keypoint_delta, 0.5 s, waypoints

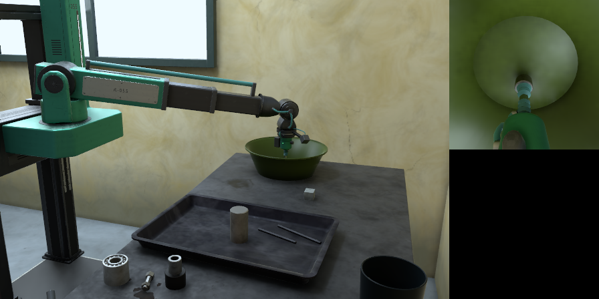R 216 476 1480, 0 100 0, -66 0 -75, 0. Camera 508, 0 28 96, 100 0 0

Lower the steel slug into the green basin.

R500507501500500499500500499
